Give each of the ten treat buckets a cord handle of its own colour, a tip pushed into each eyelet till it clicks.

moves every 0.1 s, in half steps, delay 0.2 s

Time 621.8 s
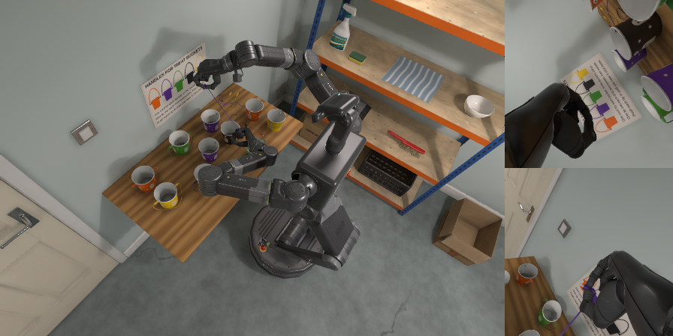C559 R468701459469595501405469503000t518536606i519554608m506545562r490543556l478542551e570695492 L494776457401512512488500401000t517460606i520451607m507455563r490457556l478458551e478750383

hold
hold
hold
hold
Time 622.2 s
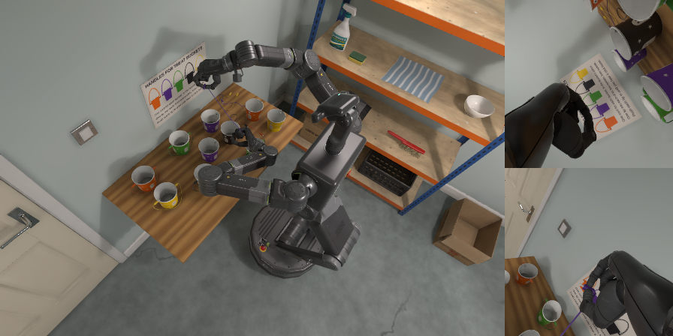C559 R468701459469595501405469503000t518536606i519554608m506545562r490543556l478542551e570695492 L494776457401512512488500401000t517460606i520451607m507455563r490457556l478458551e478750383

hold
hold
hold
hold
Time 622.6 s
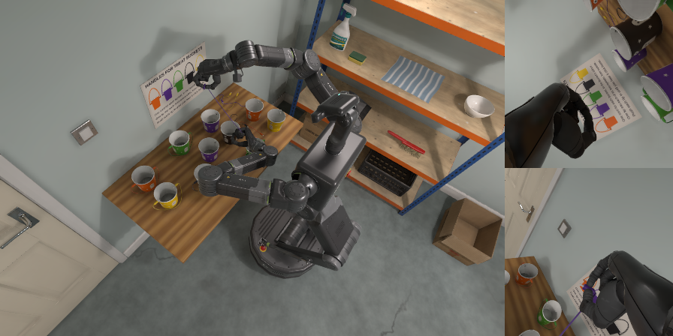C559 R468701459469595501405469503000t518536606i519554608m506545562r490543556l478542551e570695492 L494776457401512512488500401000t517460606i520451607m507455563r490457556l478458551e478750383

hold
hold
hold
hold
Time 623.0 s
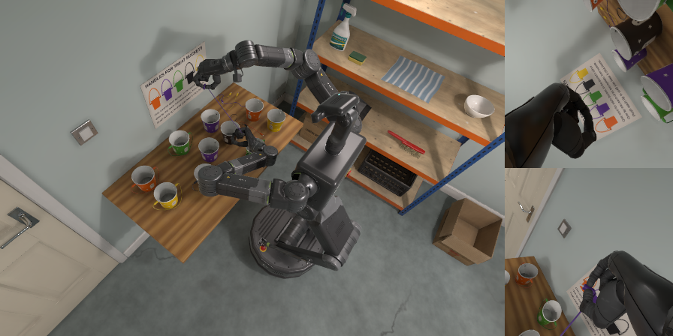C559 R468701459469595501405469503000t518536606i519554608m506545562r490543556l478542551e570695492 L494776457401512512488500401000t517460606i520451607m507455563r490457556l478458551e478750383

hold
hold
hold
hold
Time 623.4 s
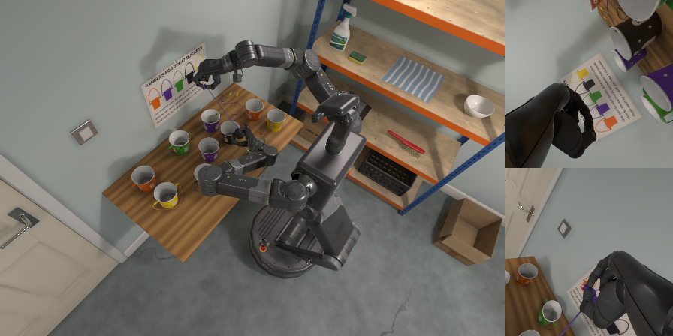C559 R468701459469595501405469503000t518536606i519554608m506545562r490543556l478542551e570695492 L494776457401512512488500401000t517460606i520451607m507455563r490457556l478458551e478750383

hold
hold
hold
hold
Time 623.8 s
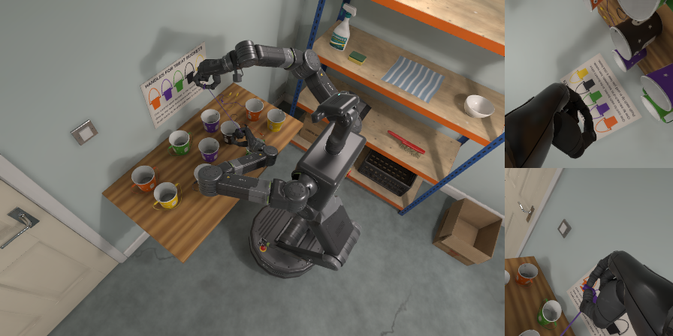C559 R468701459469595501405469503000t518536606i519554608m506545562r490543556l478542551e570695492 L494776457401512512488500401000t517460606i520451607m507455563r490457556l478458551e478750383

hold
hold
hold
hold
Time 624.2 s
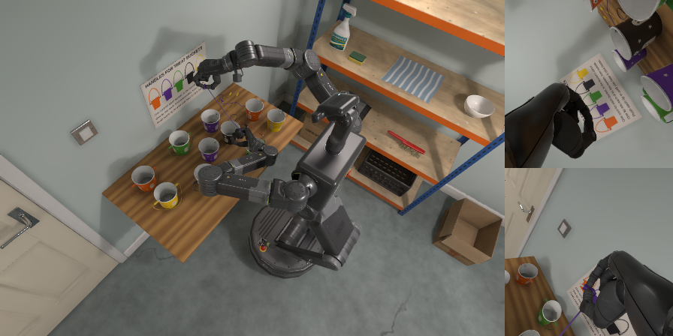C559 R468701459469595501405469503000t518536606i519554608m506545562r490543556l478542551e570695492 L494776457401512512488500401000t517460606i520451607m507455563r490457556l478458551e478750383

hold
hold
hold
hold
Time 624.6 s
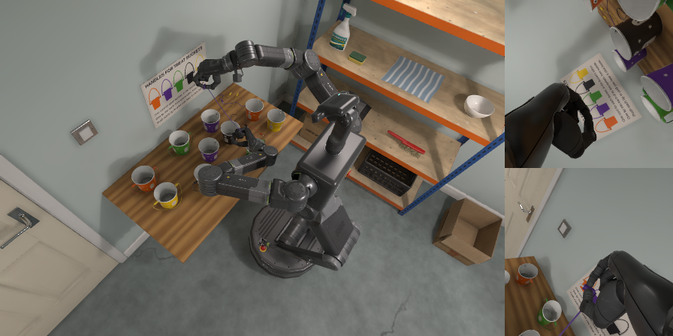C559 R468701459469595501405469503000t518536606i519554608m506545562r490543556l478542551e570695492 L494776457401512512488500401000t517460606i520451607m507455563r490457556l478458551e478750383

hold
hold
hold
hold
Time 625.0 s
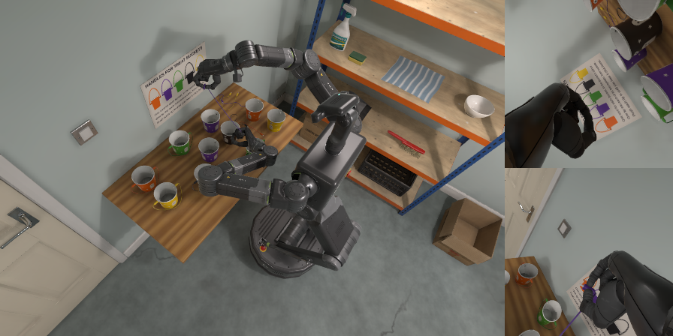C559 R468701459469595501405469503000t518536606i519554608m506545562r490543556l478542551e570695492 L494776457401512512488500401000t517460606i520451607m507455563r490457556l478458551e478750383

hold
hold
hold
hold
